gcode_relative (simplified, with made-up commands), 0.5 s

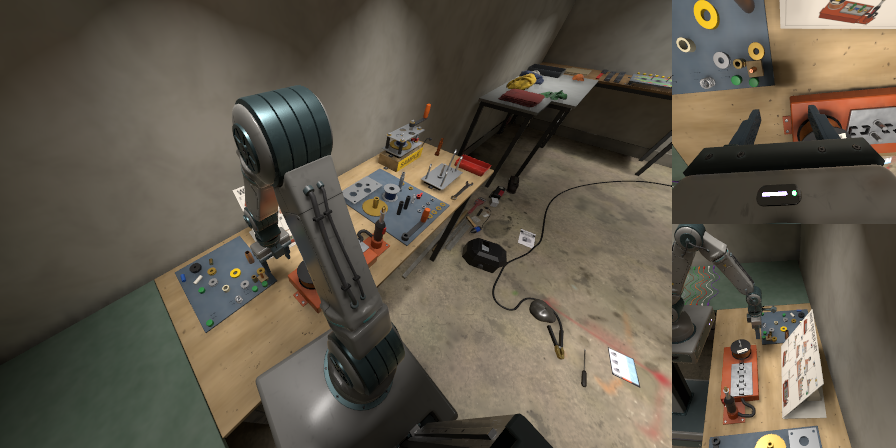R 448 48 127, 0 0 -100, 19 -98 0, 68. Base. Camera -9 107 765, 57 -36 -73, -54 -84 0

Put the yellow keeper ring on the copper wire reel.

G91 G1 X69.9 Y83.4 Z-17.6 A-0.1 B0.1 C0.0 S49.7
